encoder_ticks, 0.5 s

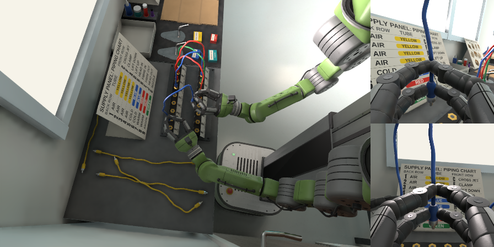R joints -37 -49 34 101 59 42 2, 464 -86 999, 99 4 16, 2 -100 9, 0, tips 19 0 144, 18 9 147, -18 12 145, -18 -10 144. L joints -8 -19 21 83 123 -43 -4, 551 -6 947, 73 -66 16, -68 -73 9, 0, tips 19 2 145, 18 -7 147, -18 -12 145, -18 10 145. Torso joints 710. Base. Camera 445 347 1776, 5 -39 -92, -98 -19 3
1631,1494,2438,3198,2717,2531,2073,0,19,0,144,18,9,147,-18,12,145,-18,-10,144,1963,1835,2288,2989,3447,1556,2004,0,19,2,145,18,-7,147,-18,-12,145,-18,10,145,710,0,0,2048

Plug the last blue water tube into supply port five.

1541,1498,2395,3172,2687,2626,2108,0,19,30,122,18,-39,107,-18,-30,113,-18,31,113,1913,1987,2271,2851,3412,1388,2089,0,19,-31,121,18,40,107,-18,32,112,-18,-34,111,710,0,0,2048
